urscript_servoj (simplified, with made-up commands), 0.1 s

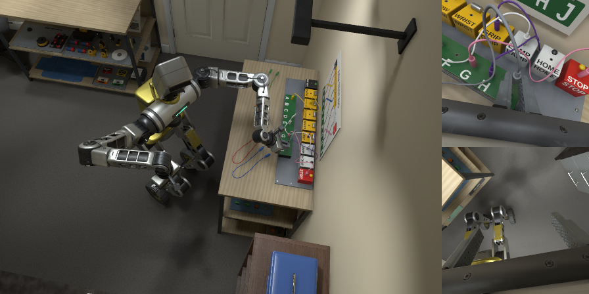R joints -7 126 31 107 -49 97 -148, 339 -318 335, 0 0 -100, 0 -100 0, 110. L joints 89 40 -103 96 -141 93 111, 567 300 105, 50 59 -63, 76 -65 0, 12. Torso joints 323. Base. Camera 836 -627 1634, -30 39 -87, 77 64 3
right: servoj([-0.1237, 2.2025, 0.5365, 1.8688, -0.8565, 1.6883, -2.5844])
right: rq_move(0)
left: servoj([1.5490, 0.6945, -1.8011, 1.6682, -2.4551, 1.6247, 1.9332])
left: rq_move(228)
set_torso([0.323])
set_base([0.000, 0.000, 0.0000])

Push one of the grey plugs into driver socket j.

right: servoj([-0.1230, 2.2021, 0.5361, 1.8697, -0.8574, 1.6884, -2.5840])
left: servoj([1.5301, 0.7180, -1.8109, 1.6792, -2.4727, 1.6081, 1.9438])
left: rq_move(255)
set_base([0.000, 0.000, -0.0001])
